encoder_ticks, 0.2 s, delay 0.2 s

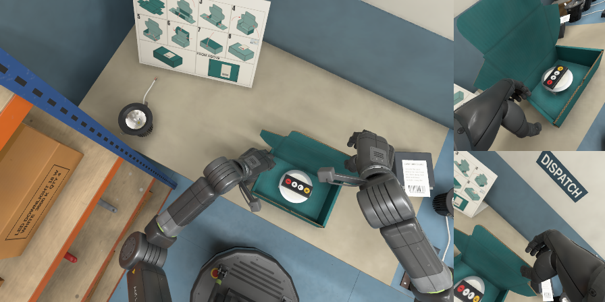R joints 80 2 -58 79 31 -92 51, 588 60 1072, 13 1 -99, 98 13 13, 30, tips 15 24 124, 21 69 126, 4 69 125, -12 70 122, -27 72 109. L joints 26 36 -16 106 51 -79 2, 484 228 867, -6 -13 -99, -90 43 0, 63, tips 15 -8 124, 21 -86 125, 4 -86 125, -12 -87 122, -28 -88 109. Torso joints 299. Base. Camera 318 263 1762, 21 9 -97, 44 -90 1
2953,2071,1390,2949,2405,1003,2626,30,15,24,124,21,69,126,4,69,125,-12,70,122,-27,72,109,2342,2458,1869,3249,2633,1154,2073,63,15,-8,124,21,-86,125,4,-86,125,-12,-87,122,-28,-88,109,299,0,0,2048

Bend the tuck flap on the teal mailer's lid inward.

2923,2079,1377,2961,2387,1020,2636,22,16,29,124,21,65,125,4,69,125,-12,67,122,-27,70,109,2333,2456,1867,3243,2629,1166,2067,63,15,-8,124,21,-86,125,4,-85,125,-12,-86,122,-28,-88,109,299,0,0,2048
